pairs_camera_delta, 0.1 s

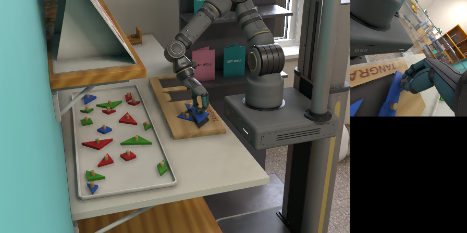R 84 -22 1564, 4 90 44, 65 31 -70, 7, tips 13 28 104, 20 47 105, 6 48 105. Base. Camera 736, -3 -90 -44

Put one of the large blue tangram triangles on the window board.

position x=+0 y=+10 z=+4 rotation rx=-1.3 ry=-0.2 rz=-0.8 grip=-2 thumb thumb_x=+0 thumb_y=+1 thumb_z=+0 index index_x=+0 index_y=+0 index_z=+0 middle middle_x=+0 middle_y=+0 middle_z=+0
